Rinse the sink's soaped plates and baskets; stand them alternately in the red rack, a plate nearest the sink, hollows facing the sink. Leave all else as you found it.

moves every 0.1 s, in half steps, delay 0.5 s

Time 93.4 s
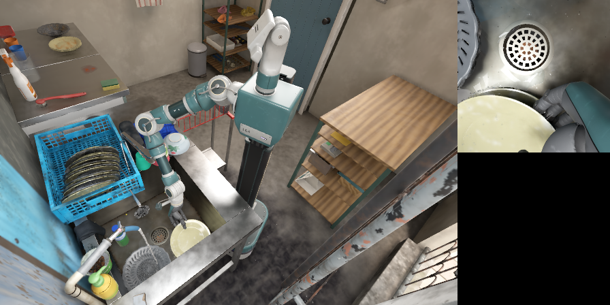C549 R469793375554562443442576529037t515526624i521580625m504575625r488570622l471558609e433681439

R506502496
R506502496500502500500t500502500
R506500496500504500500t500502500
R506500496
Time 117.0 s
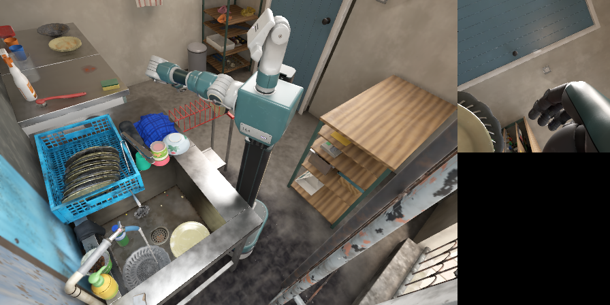C549 R494720578576563519535437570052t515514624i521581625m504581625r487581622l472583609e436649493

R536520359510512502500
R530518357508512504500
R526516355506512504500
R522514355504510504500
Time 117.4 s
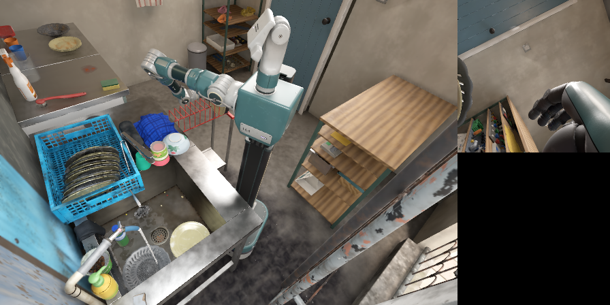C549 R503722551578560515542431558052t515514624i521581625m504581625r487581622l472583609e434641490

R518512355502508506500
R512510354500508508500
R508508354498506510500
R504506354494506510500
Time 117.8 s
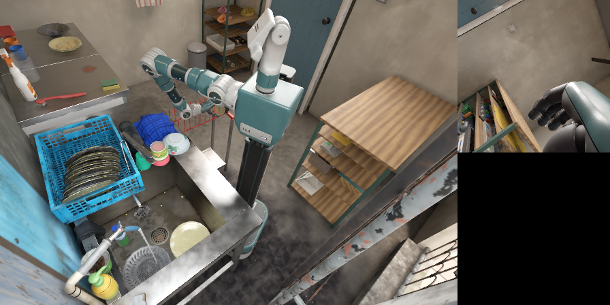C549 R509726525578561513548428551052t515514624i521581625m504581625r487581622l472583609e433639489

R500506354492506512500
R494508354490506514500
R490508354488504514500
R482508356486502514500
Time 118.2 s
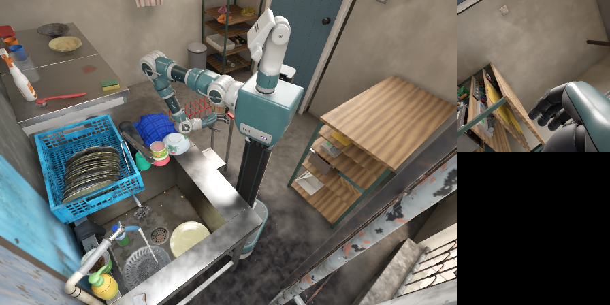C549 R512729492575565509554430547052t515514624i521581625m504581625r487581622l472583609e433641488

R476508359484502516500e491548458
R470512359482502518500e487542450
R464514361481500521500e491546444
R458518365479498523500e492544442
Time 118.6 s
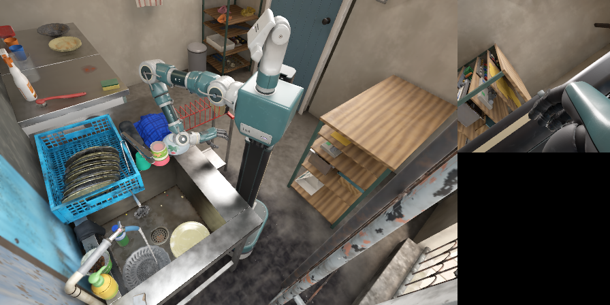C549 R511731462569572504562438549052t515514624i521581625m504581625r487581622l472583609e432648486

R452522369479496525500
R449528373479494527500
R447532377479492531500
R443538381479490533500
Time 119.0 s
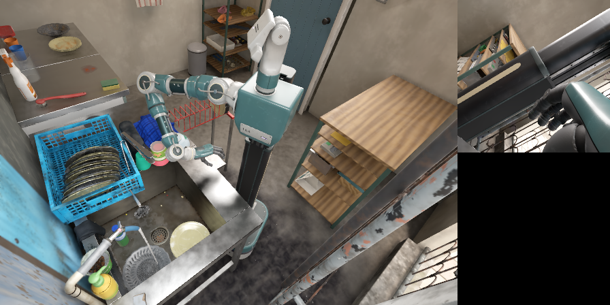C549 R504733432560580495569452554052t515514624i521581625m504581625r487581622l472583609e430658477

R439546384481488535500
R435554390483486536500
R435562398483484540500
R433572406483480542500
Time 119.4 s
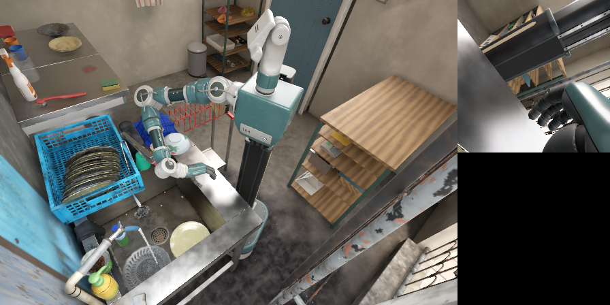C549 R495738408548587487573470562052t515514624i521581625m504581625r487581622l472583609e429668464

R432578414485478544500
R428584422487478546500
R424592432487476546500
R420598444487476546500
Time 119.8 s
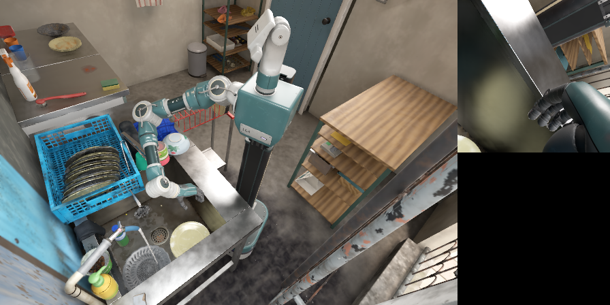C549 R481747384528593478571495570052t515514624i521581625m504581625r487581622l472583609e430676446

R419600456487478544500
R419598468485480540500
R425590480487482534500
R444568491489486526500
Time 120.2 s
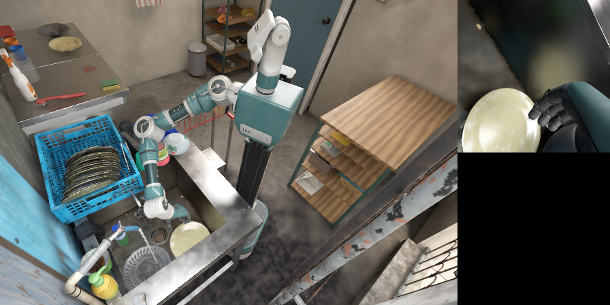C549 R463766363500595470554525580052t515514624i521581625m504581625r487581622l472583609e435681429

R464544499492492516500
R484522504496496508500
hold
hold
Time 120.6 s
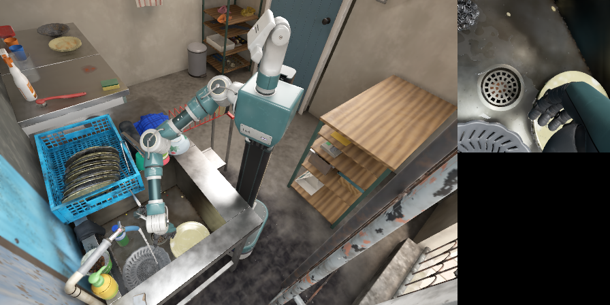C549 R445786353478589460531546583052t515514624i521581625m504581625r487581622l472583609e443687418

hold
hold
hold
R502500504
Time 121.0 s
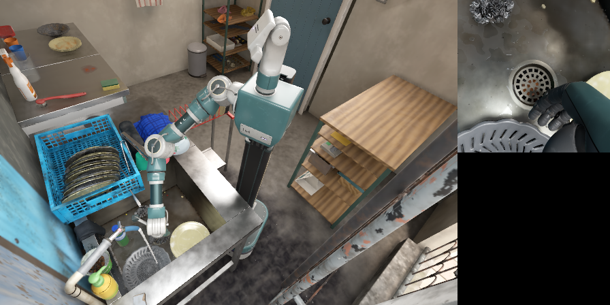C549 R438794352471584455522552583052t515514624i521581625m504581625r487581622l472583609e447690415

hold
hold
R502498502
hold
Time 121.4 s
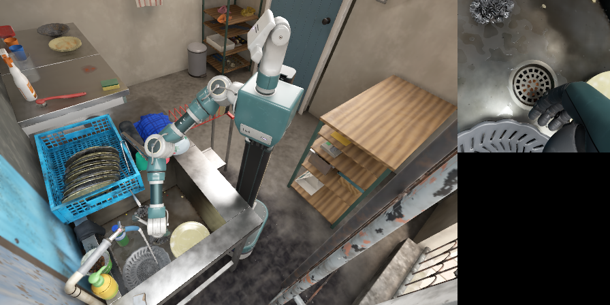C549 R438794352471584455522552583052t515514624i521581625m504581625r487581622l472583609e447690415

hold
hold
hold
hold
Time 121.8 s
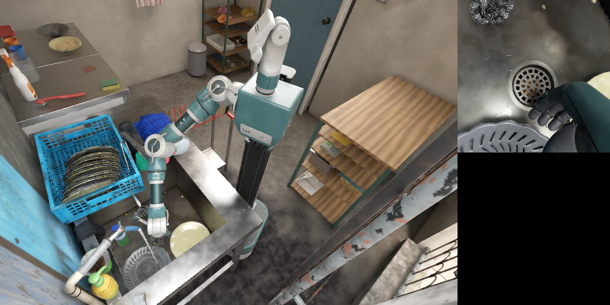C549 R438794352471584455522552583052t515514624i521581625m504581625r487581622l472583609e447691415

hold
hold
hold
hold
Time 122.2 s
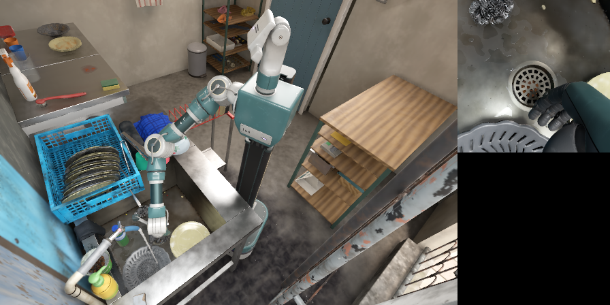C549 R438794353471584455522552583052t515514624i521581625m504581625r487581622l472583609e447690415

hold
hold
hold
hold
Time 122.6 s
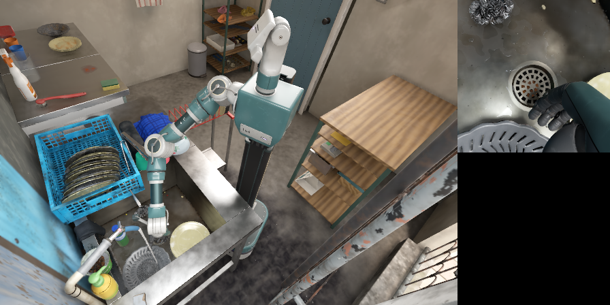C549 R438794353471584455522552583052t515514624i521581625m504581625r487581622l472583609e447690415

hold
hold
hold
hold
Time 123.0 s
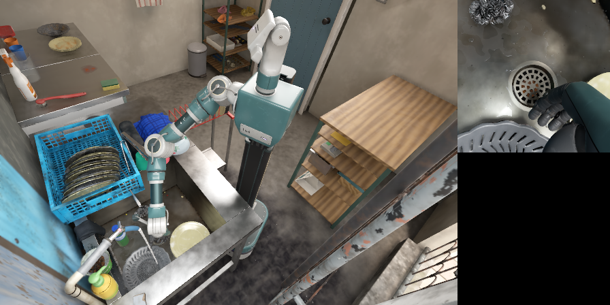C549 R438794353471584455522552583052t515514624i521581625m504581625r487581622l472583609e447690415

hold
hold
hold
hold
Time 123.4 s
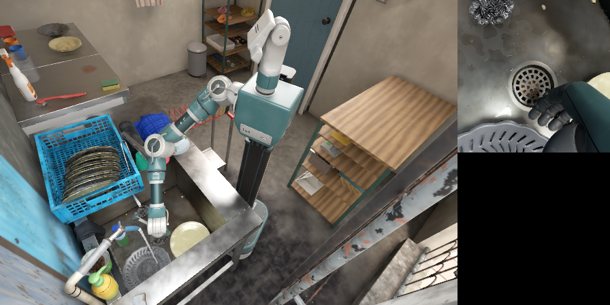C549 R438794353471584455522552583052t515514624i521581625m504581625r487581622l472583609e447690415

hold
hold
hold
hold
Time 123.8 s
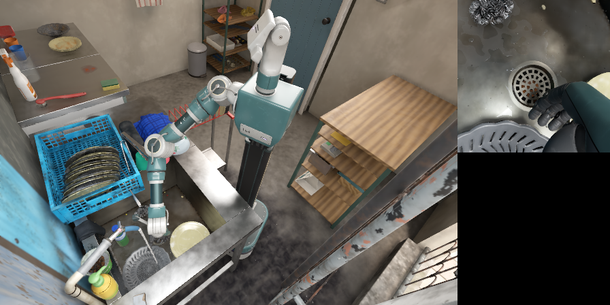C549 R438794353471584455522552583052t515514624i521581625m504581625r487581622l472583609e447690415

hold
hold
hold
hold
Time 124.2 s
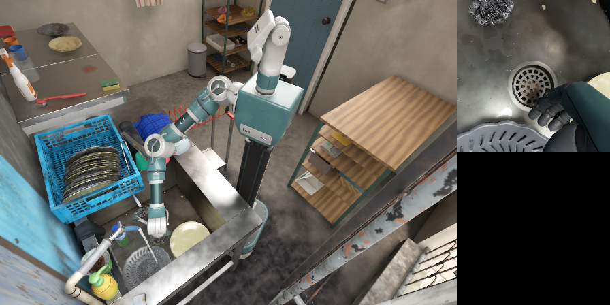C549 R438794353471584455522552583052t515514624i521581625m504581625r487581622l472583609e447690415

hold
hold
hold
hold
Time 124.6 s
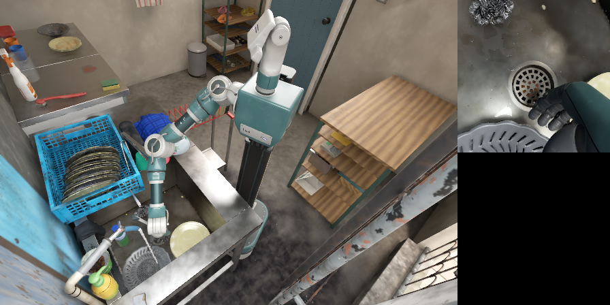C549 R438794353471584455522552583052t515514624i521581625m504581625r487581622l472583609e447690415

hold
hold
hold
R502504500t500497500i500502500m500502500r500502500l500502500
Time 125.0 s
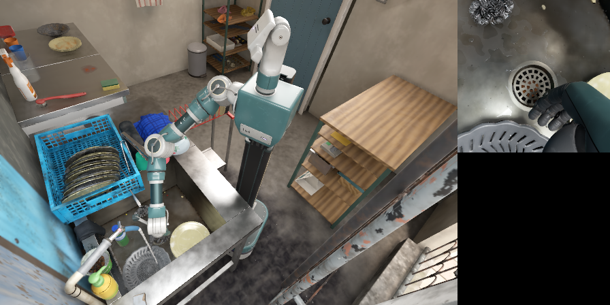C549 R438794353471584455522552583052t515514624i521581625m504581625r487581622l472583609e447690415

R500512500502502498500
R500522498506502498500m500502500r500502500
R500530496
R500530496504500500500
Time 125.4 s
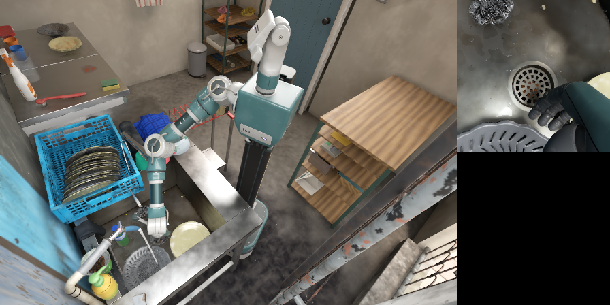C549 R438794353471584455522552583052t515514624i521581625m504581625r487581622l472583609e447690415

R500526496
R500518496502500500500
R502512498
hold
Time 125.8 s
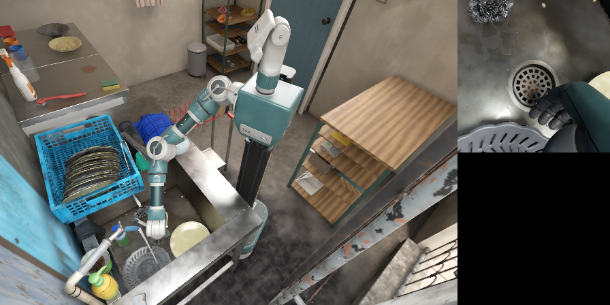C549 R437797352472586457523550584056t514511624i521582625m504582625r487583622l472585609e449692413

hold
hold
hold
hold
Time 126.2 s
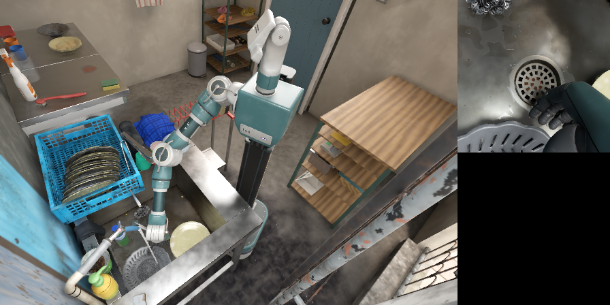C549 R437803351472587459524548584057t514511624i521582625m504583625r487583622l472585609e455695409

R500496500
hold
hold
hold
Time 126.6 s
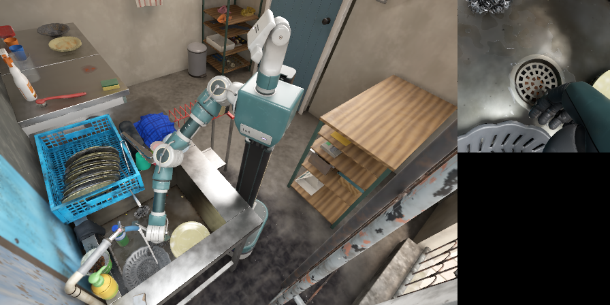C549 R437803351472587458524548584057t514511624i521582625m504583625r487583622l472585609e456695408

hold
hold
hold
Ri500505500m500505500r500506500
